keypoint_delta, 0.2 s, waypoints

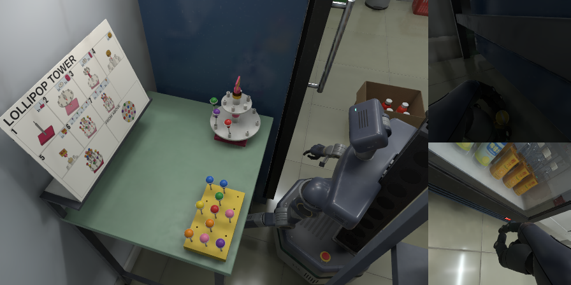R 583 1447 1041, 15 98 14, -68 0 73, 0, tips 33 78 95, 29 110 122, 6 40 64, -10 37 59, -22 38 55. L 43 1635 843, 24 79 57, 86 10 -50, 32, tips 15 -23 125, 24 -70 125, 6 -70 126, -10 -40 66, -21 -39 60. Base. Camera 1652, -1 78 63, 100 1 0

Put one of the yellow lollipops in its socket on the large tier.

Rt500500500i499499500m500500500r500500500l500500500 L502498498488498509512500495t500494500i500509500m500506500r500500500l500499500 B500500500
